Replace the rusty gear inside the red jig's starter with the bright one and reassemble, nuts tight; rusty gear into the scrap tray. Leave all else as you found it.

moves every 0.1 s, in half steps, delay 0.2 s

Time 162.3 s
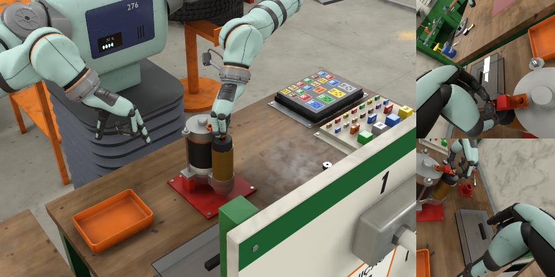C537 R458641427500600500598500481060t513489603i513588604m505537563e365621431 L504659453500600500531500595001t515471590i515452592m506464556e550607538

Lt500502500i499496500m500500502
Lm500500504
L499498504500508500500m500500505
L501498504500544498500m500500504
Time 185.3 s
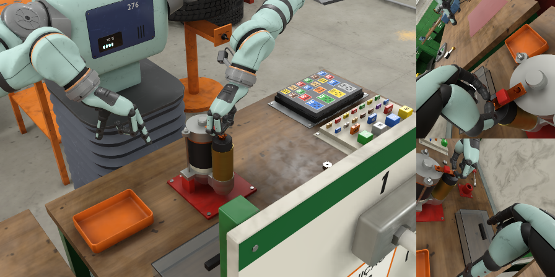C537 R458641427500600500598500480060t513489603i513588604m505537563e365621431 L504658453501600500546499589000t515471590i517453592m505463556e547598537

Lt500502500i500498500
Lt500503500i500497500m500500501
L499496504500500500500t500503500i500497500
Lt500503500i500495500m500500501
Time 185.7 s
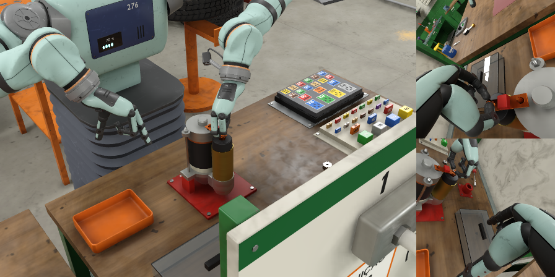C537 R458641427500600500598500481060t513489603i513588604m505537563e365621431 L505659453500600500531500595002t515472590i517452592m505463557e547596537

Lt500501500i499496500m500500503
Li498498500m500500504
L500498502
L500498502500510500500m500500502
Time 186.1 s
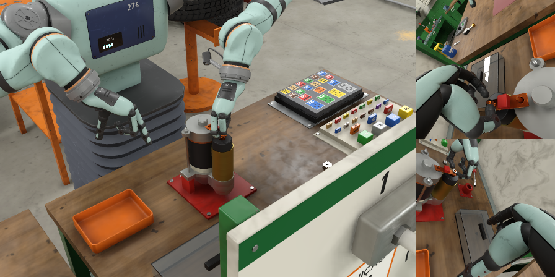C537 R458641427500600500598500481060t513489603i513588604m505537563e365621431 L504658453500600500531500595006t515474590i516447592m505463559e547596537

L501498504500544500500m500500501
L501498504502578500500m500500501
L501498504500594500500
L499498504500598500500
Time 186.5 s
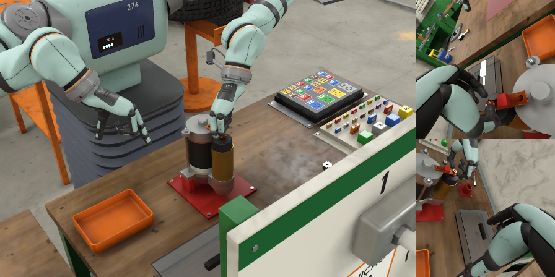C537 R458641427500600500598500481060t513489603i513588604m505537563e365621431 L504659453501600500551499586006t515474590i515447592m505463561e548603537

L498498502500598500500
L496496501500588502500t500497500i500504500
L495496503500552500500t500496500i500505500
L497498504500518498500t500496500i501505500
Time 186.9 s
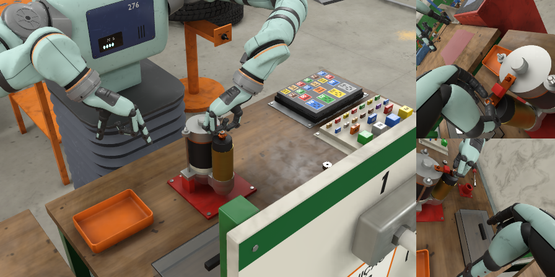C537 R458641427500600500598500481060t513489603i513588604m505537563e365621431 L505659453500600500595500530006t515474590i515447592m505463562e543614527

Lt500497500i501506500
Lt500502500i501505500
L501498504i500502500
Lt500499498i500503497
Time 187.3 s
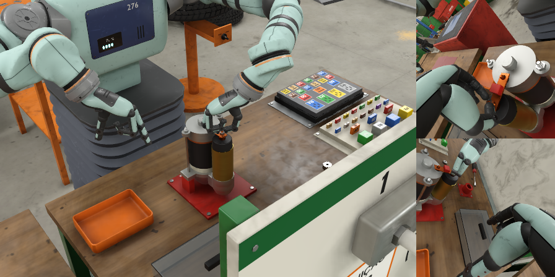C537 R458641427500600500598500481060t513489603i513588604m505537563e365621431 L504658453500600500599500515000t515471591i516452593m505463562e541615525

Lt501495497i501506495m500500497
Lt501493497i502508495
hold
L503496505498490500500t500493497m500500497
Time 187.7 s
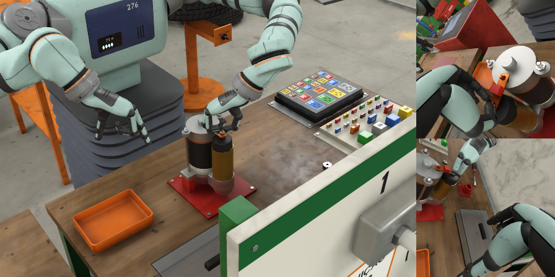C537 R457641427500600500598500480060t513489603i513588604m505537563e365621431 L504659453501600500599499515001t515471590i515453592m505463561e541615525

L501498504498454500500
L501498504500420500500t501493497m500500497
L503498505500406500500m500500497
L503498505498402502500
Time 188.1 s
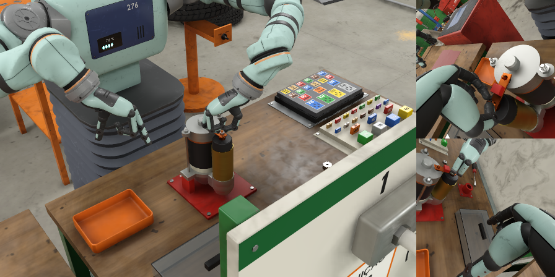C537 R458641427500600500598500481060t513489603i513588604m505537563e365621431 L504659453501600500593499537000t515471590i518453592m505463557e546613531

L501498504498402502500
L501498504498412502500t501495498i500506497m500500499
L501496504498448502500t500498499i499502499m500500501
Lt500501500i500499500m500500501
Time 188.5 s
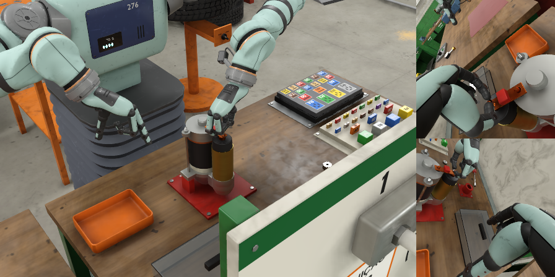C537 R458641427500600500598500480060t513489603i513588604m505537563e365621431 L504658453501600501545499589000t515471590i518453592m505463555e548599537

Lt500502500i500498500
Lt500503500i500497500
Lt500503500i500497500
Li499495500m500500503
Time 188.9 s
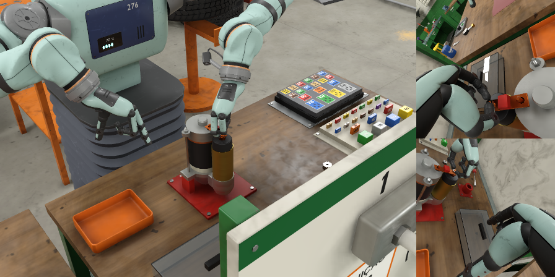C537 R458641427500600500598500481060t513489603i513588604m505537563e365621431 L505658453501600500532500595002t515472590i518452592m505463556e548597538

Li498496500m500500505
Lm500500505
Lm500500504
L499498504500508500500i499500500
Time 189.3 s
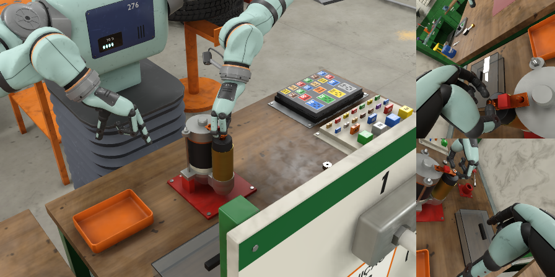C537 R458641427500600500598500481060t513489603i513588604m505537563e365621431 L505658453501600500532500595006t515474590i516447592m505463559e548597538

L499498504500542500500
L501498504500578500500m500500501
L501498504500592500500
L502498502500596500500
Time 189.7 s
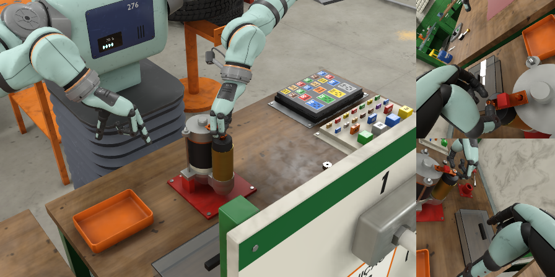C537 R458641427500600500598500481060t513489603i513588604m505537563e365621431 L504658453501600500551499586007t515474590i515447592m505464562e549604537

L500498502500596500500
L495498503500588500500t500497501i500504500
L493496503500554500500t500496501i500505500
L495496503500520500500t500496500i500505499
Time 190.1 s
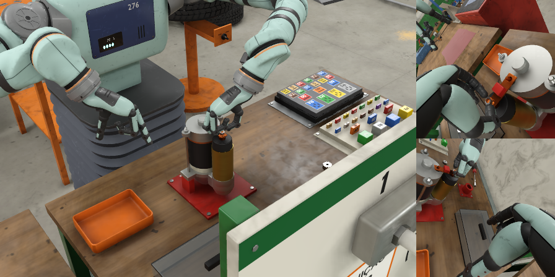C537 R458641427500600500598500481060t513489603i513588604m505537563e365621431 L505659453500600500595500532007t515475590i515447592m505464562e543615527

Lt500497500i501506500
Lt500502500i501505500
Li500505500
Lt500500499i500502498
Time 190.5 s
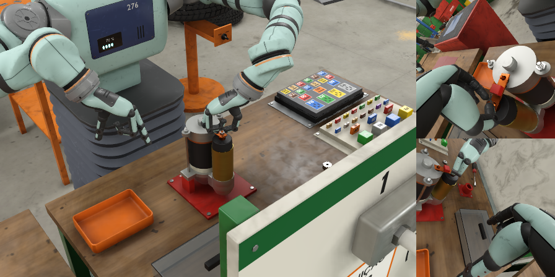C537 R458641427500600500598500481060t513489603i513588604m505537563e365621431 L504658453500600500599500515000t514471591i515452592m505464562e541615525

L502498502500492498500t501496497i501504496m500500498
L504498503500456498500t501493496i502506495m500500497e521486526
L504498503500420500500t501494497i501506496
L503496505498404500500t500493498i501507497m500500497
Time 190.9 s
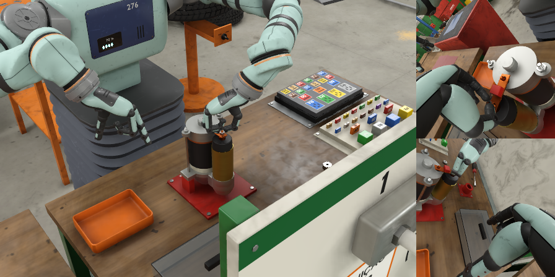C537 R457641427500600500598500480060t513489603i513588604m505537563e365621431 L504659453501600501597499522001t515472590i516453592m505464561e543614528

L503496505498402500500m500500497e522438545
L503498505498404502500t500494498i501507497
L501498504498412502500t500496498i500505497
L502498502498448502500t500499499i500501499m500500501
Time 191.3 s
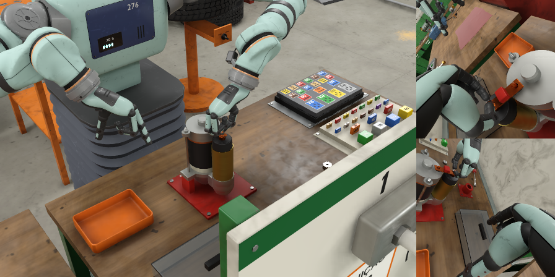C537 R458641427500600500598500481060t513489603i513588604m505537563e365621431 L504658453502600501560498580000t515471590i516453592m505463558e548601537

L502498502498482502500t500501500i500499500
Lt500502500i500498500
Li500497500m500500501
L499496504t500504500i499495500m500500501
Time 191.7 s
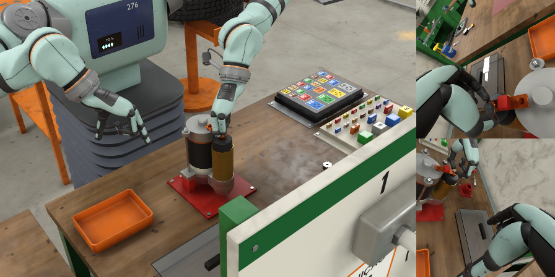C537 R458641427500600500598500481060t513489603i513588604m505537563e365621431 L504658453500600500531500595001t514472590i515453592m505464558e547595537

Lt500502500i499495500m500500502
Lm500500503
L499498504500510500500m500500502
L501498504502544498500m500500502
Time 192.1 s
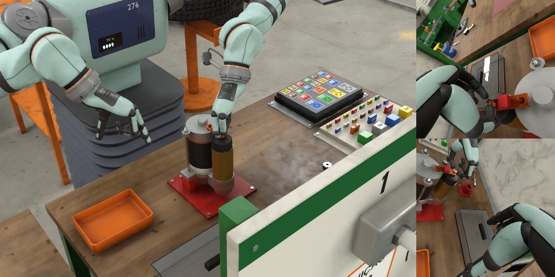C537 R458641427500600500598500481060t513489603i513588604m505537563e365621431 L504658453500600500531500595006t514475590i515448592m505464559e547595537

L501498504502576498500
L501498504500592502500
L501498504500596502500
L500498502500596500500
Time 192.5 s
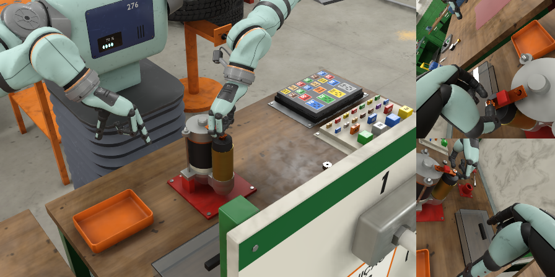C537 R458641427500600500598500480060t513489603i513588604m505537563e365621431 L505658453501600501565498576007t514475590i515446592m505464562e548606535

L496496501500588500500t500497500i500504500
L493496503500554500500t501495500i501505500
L495498503500520500500i501505500
Lt500497500i501506500
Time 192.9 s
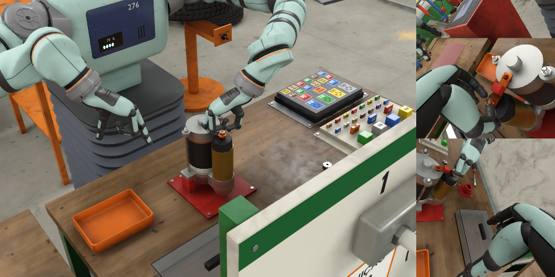C537 R458641427500600500598500481060t513489603i513588604m505537563e365621431 L504658453500600500598500520005t514474590i515448592m505464562e542614526

Lt500498500i501505500
Lt500503500i501505499
L499498504t500500499i500502498
Lt500498498i500504497m500500498
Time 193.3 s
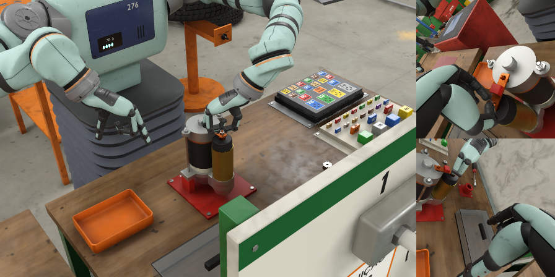C537 R458641427500600500598500481060t513489603i513588604m505537563e365621431 L504658453500600500599500515000t515471591i516452593m505464562e541614525

L501498504500492500500t501495497i501505496m500500497
L504498503498456500500
L504498503498420500500t501493497i501507497m500500497
L503498505498404500500m500500497
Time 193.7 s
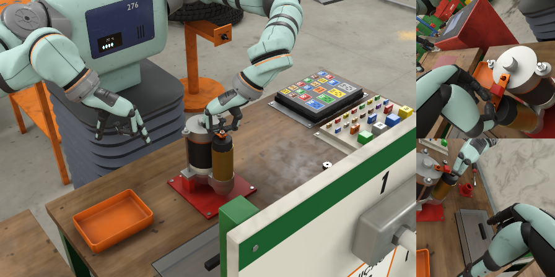C537 R458641427500600500598500481060t513489603i513588604m505537563e365621431 L504658453501600500597499522001t515472590i516453592m505464560e543614528

L503498505500402500500
L502498502498404502500m500500497
L502496502498412502500t500496498i501505497m500500499
L501496504498448502500t500499499i500501499m500500501
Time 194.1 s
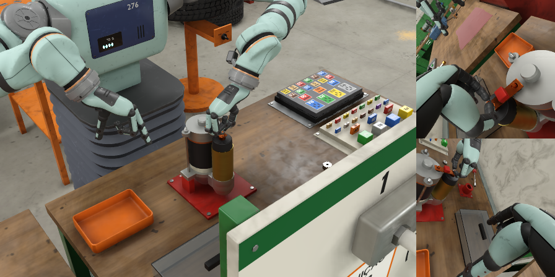C537 R458641427500600500598500480060t513489603i513588604m505537563e365621431 L504659453501600501560498580000t515471590i515453592m505464557e548602537

Lt500501500i500499500
Lt500502500i500498500
L499498504500500500500t500503500i500497500
Lt500503500i499497500
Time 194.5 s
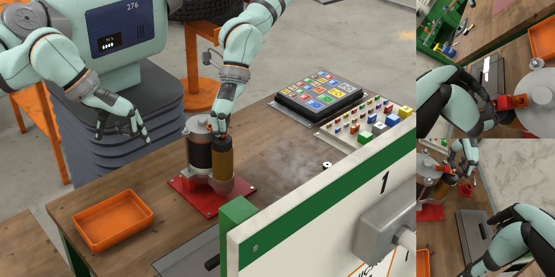C537 R458641427500600500598500481060t513489603i513588604m505537563e365621431 L504658453500600500532500595001t515472590i515453592m505464557e547597537

Li499496500m500500501
L500496502t500500501m500500503
Lt500499500m500500504
L502498502500496500500t500499500
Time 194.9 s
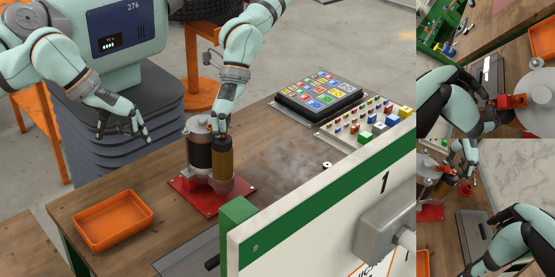C537 R458641427500600500598500481060t513489603i513588604m505537563e365621431 L504659453500600500531500595006t515475590i515449592m505464558e547596537

L501498504500492500500t500497500i501504500m500500503
L499496504t500495500i501506499
hold
Li501506500
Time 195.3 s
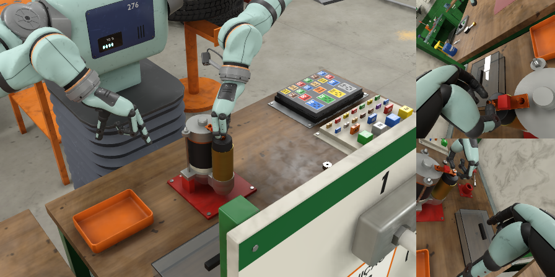C537 R458641427500600500598500481060t513489603i513588604m505537563e365621431 L505658453500600500528500596004t515473590i515449592m505464562e547596537

Lt500502500i500501500
Lt500500498i500503498m500500499
Lt501496497i501504496m500500497
hold
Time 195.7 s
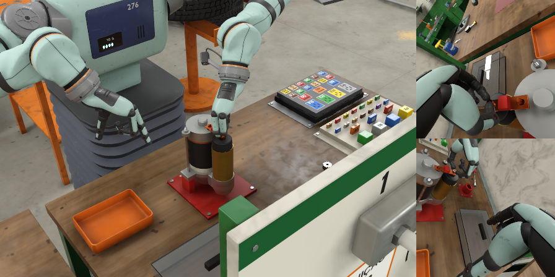C537 R458641427500600500598500481060t513489603i513588604m505537563e365621431 L504658453500600500528500596000t515471591i516453592m505464562e547596537

Lt500498499i500502499m500500497
Lm500500497
L499494504
L499488504i500503499m500500498
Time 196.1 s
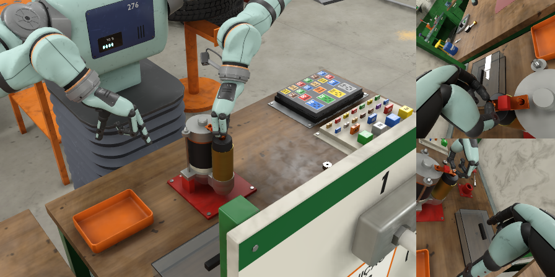C537 R458641427500600500598500481060t513489603i513588604m505537563e365621431 L504658453500600500528500596001t515472590i516453591m506464559e547596537

L499484504m500499498
L499482504
L502482502
L502486502
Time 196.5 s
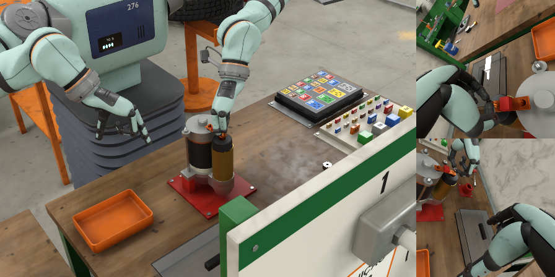C537 R458641427500600500598500481060t513489603i513588604m505537563e365621431 L504656453500600500528500596001t515472590i515453592m506463556e547594538

L500490502
hold
hold
L499496506
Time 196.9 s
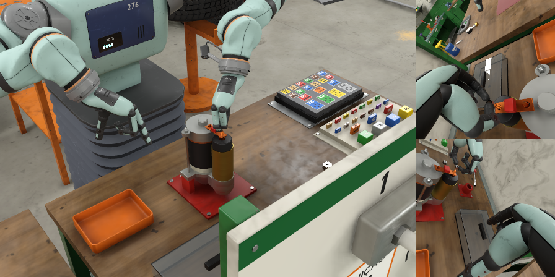C537 R458641427500600500598500481060t513489603i513588604m505537563e365621431 L504654453500600500528500596001t515472590i515453592m506463556e547594538

L501494515
L505492527500502500500
L509490549500506500500e515488538
L513490570500510500500
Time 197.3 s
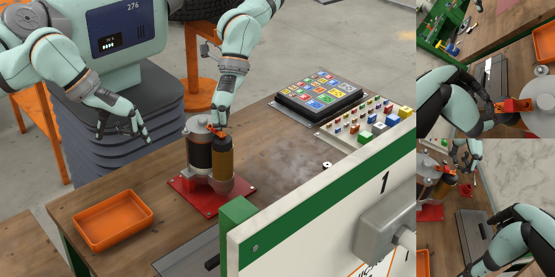C537 R458641427500600500598500481060t513489603i513588604m505537563e365621431 L505654455501600500528500596001t515472590i515453592m506463556e548593540

L516492588500512500500t500497499
L517498601500514500500t501496499i501504498
L519508603502514500500m500500499
L518520599502514500500t501495498i501505497m500500498
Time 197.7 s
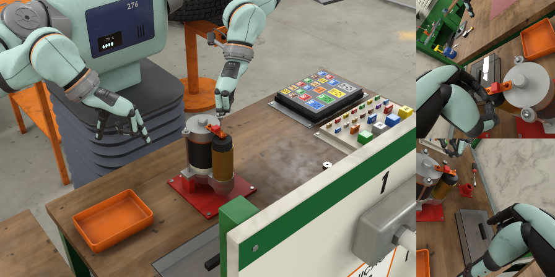C537 R458641427500600500598500481060t513489603i513588604m505537563e365621431 L508652470501600499536500593001t515472590i515453592m506463556e553591556

L514538586502512500500t500494498
L513558572502510500500t500493497i501506497m500500498
L510576557502508500500
L508588546502506500500t501495498i501504498
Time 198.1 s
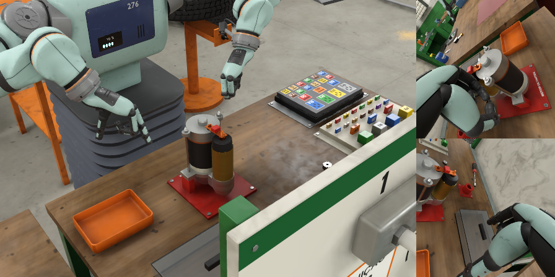C537 R458641427500600500598500481060t513489603i513588604m505537563e365621431 L511659490501600499544500590001t515472591i516453592m506463554e557596573

L507594540500506500500t500497499i500503499
L505596538500506500500m500500501
L505594538500506500500i500503498m500500502
L505588536500504500500t501497498
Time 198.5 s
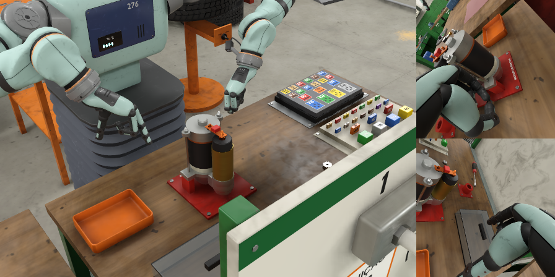C537 R458641427500600500598500481060t513489603i513588604m505537563e365621431 L513679499500600500549500587001t514472591i515453592m506463553e559607578

L505580529500504500500
L502568521m500500501
L500548510
L499530504
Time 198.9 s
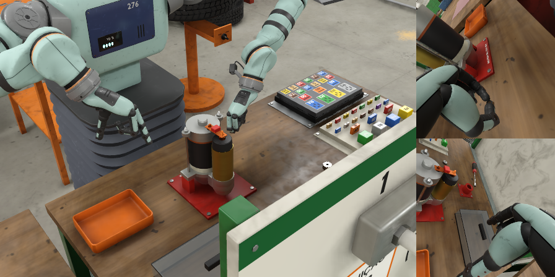C537 R458641427500600500598500481060t513489603i513588604m505537563e365621431 L515698506500600500552500586001t515472591i515453592m506463555e559618580

L498516502
L498506502
L500500502
hold
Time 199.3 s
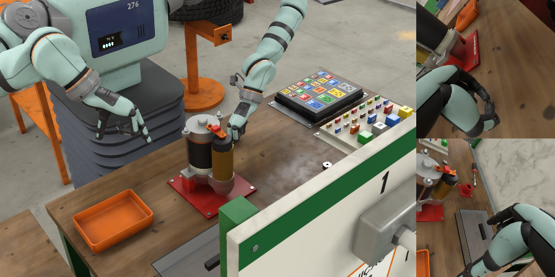C537 R458641427500600500598500481060t513489603i513588604m505537563e365621431 L514705507500600500552500586001t515472590i515453592m506463555e559622579

hold
Lt500498499i500501499
Lt500500501i500501500
Lt500501500i500499500
Lt500502500i500498500
Lt500503500i500496500
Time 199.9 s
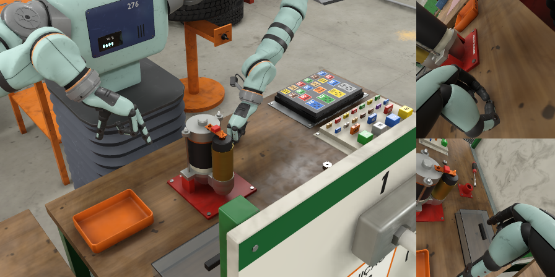C537 R458641427500600500598500481060t513489603i513588604m505537563e365621431 L515705507500600500552500586001t515472591i515453592m506463555e559622579

Lt500504500i499494500m500501503
Lt500502500m500500505
hold
Lm500500504
